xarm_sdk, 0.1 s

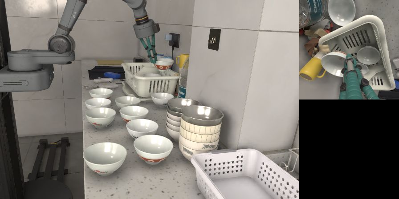R 657 4 208, 36 11 -93, -88 -29 -38, 6. Camera 301 -1156 394, 27 91 -31, 96 -27 5
arm.set_servo_cartesian([657.1, 4.3, 207.7, -157.8, -0.3, -71.8])
arm.set_gripper_position(41)

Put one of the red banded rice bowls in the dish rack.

arm.set_servo_cartesian([656.9, 4.2, 203.1, -157.6, -0.3, -71.8])
arm.set_gripper_position(0)
